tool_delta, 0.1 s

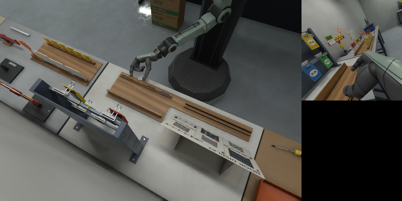R -155 936 571, -34 38 -86, -94 -5 35, 38, tips 19 17 149, 20 95 150, 8 53 90, -13 48 80. Base. Camera 997, -8 91 40, 100 8 0

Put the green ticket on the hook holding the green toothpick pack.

R499500499502496502501t500500500i500500500m500500500r500500500 B500500500
